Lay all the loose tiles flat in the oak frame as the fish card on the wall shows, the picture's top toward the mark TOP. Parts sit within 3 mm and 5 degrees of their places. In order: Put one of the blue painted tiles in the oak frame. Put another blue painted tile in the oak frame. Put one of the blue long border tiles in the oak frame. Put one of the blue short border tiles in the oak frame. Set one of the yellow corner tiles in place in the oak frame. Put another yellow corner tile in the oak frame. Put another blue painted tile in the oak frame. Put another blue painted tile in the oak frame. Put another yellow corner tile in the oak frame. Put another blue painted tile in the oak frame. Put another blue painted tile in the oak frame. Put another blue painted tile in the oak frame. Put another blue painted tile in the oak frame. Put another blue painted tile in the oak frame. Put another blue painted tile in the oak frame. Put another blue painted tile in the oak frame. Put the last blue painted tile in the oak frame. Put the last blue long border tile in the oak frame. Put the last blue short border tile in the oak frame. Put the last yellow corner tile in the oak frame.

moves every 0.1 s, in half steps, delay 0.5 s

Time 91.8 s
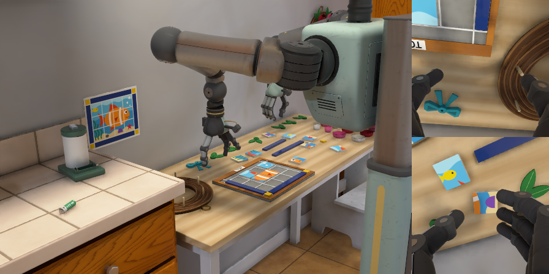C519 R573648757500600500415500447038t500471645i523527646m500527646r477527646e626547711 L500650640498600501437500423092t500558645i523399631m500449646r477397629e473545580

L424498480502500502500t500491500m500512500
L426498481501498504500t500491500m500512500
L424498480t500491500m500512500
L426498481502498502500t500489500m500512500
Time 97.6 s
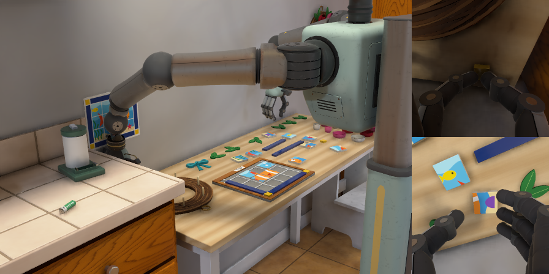C519 R573648757500600500415500447038t500471645i523527646m500527646r477527646e626548711 L419668621491599507442500418002t500510645i523408638m500490647r477405636e469560565

L502496498r500507503
L502486498
L502472498r500504502
L508456500
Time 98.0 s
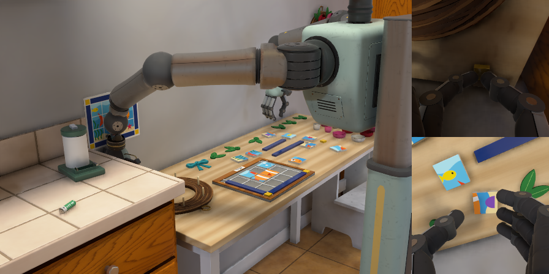C519 R573648757500600500415500447038t500471645i523527646m500527646r477527646e626548711 L419668621491599507442500418002t500510645i523410640m500490647r477413641e469560565

L522446501
L548446506500502500500e498464479
L576452510e499464475
L605468514498504500500e499474475
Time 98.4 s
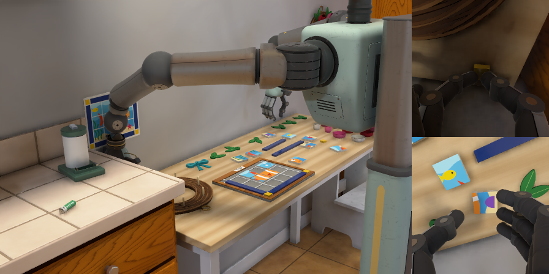C519 R573648757500600500415500447038t500471645i523527646m500527646r477527646e626548711 L419667621491599506442500419002t500510645i523411640m500490647r477420644e468559565

L625482518
L634494522500504500500
L634498522500504498500
L633500520498506498500e501498523
